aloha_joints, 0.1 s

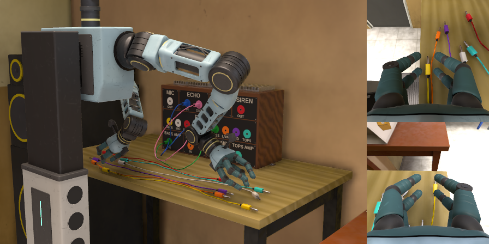R joints 58 78 -118 125 21 -103 -109, 242 -485 80, 3 -82 -57, -100 -3 0, 24, tips 19 -20 131, 19 20 131, -19 20 131, -19 -20 131. L joints 71 -8 -130 102 86 -105 -60, 196 118 64, 2 78 -63, 100 -2 0, 24, tips 19 20 131, 19 -21 131, -19 -20 131, -19 20 131. Torso joints 781. Base. Camera -915 -1268 511, 73 66 -18, 67 -75 0
[1.236, -0.144, -2.262, 1.775, 1.507, -1.832, -1.050, 0.22, 0.019, 0.020, 0.131, 0.019, -0.021, 0.131, -0.019, -0.020, 0.131, -0.019, 0.020, 0.131, 1.018, 1.366, -2.057, 2.189, 0.360, -1.789, -1.904, 0.21, 0.019, -0.020, 0.131, 0.019, 0.020, 0.131, -0.019, 0.020, 0.131, -0.019, -0.020, 0.131, 0.781, 0.000, 0.000, 0.000]

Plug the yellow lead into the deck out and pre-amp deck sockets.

[1.236, -0.143, -2.263, 1.775, 1.506, -1.831, -1.051, 0.22, 0.019, 0.021, 0.131, 0.019, -0.020, 0.131, -0.019, -0.020, 0.131, -0.019, 0.020, 0.132, 0.986, 1.382, -2.058, 2.127, 0.403, -1.732, -1.854, 0.22, 0.019, -0.020, 0.131, 0.019, 0.020, 0.131, -0.019, 0.021, 0.131, -0.019, -0.021, 0.131, 0.781, 0.000, 0.000, 0.000]
